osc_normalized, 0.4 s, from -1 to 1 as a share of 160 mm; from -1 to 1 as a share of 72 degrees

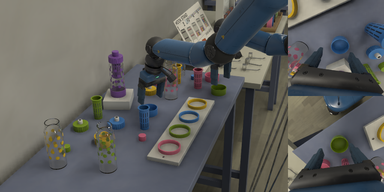R 371 -330 64, 0 -1 -100, 35 94 0, 82. L 585 -63 67, 18 -10 -98, 48 88 0, 82. Base. Camera 2 1284 793, 37 -82 -44, -92 -39 -4

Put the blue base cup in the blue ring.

[0.000, 0.000, 0.000, 0.000, 0.000, 0.000, -0.74, 0.007, 0.016, 0.001, 0.000, 0.000, 0.000, -0.74, 0.000, 0.000, 0.000]
